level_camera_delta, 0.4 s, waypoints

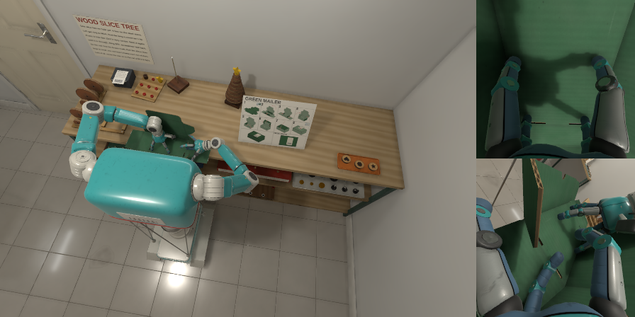R -248 1351 728, -90 42 5, -6 -23 97, 126, tips 0 -98 106, 46 0 123, 0 86 115, 7 0 111. L -396 1363 765, 0 100 1, 58 1 -82, 126, tips 0 73 123, 72 0 124, 0 -72 124, -74 0 123. Base. Camera 2176, 4 90 44, 100 -5 0

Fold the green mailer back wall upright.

R476506498506529500500t500499499i500500500m500495503r498500500 L497509500499498499500t500497502i501500500m500498498r503500501 B500500500
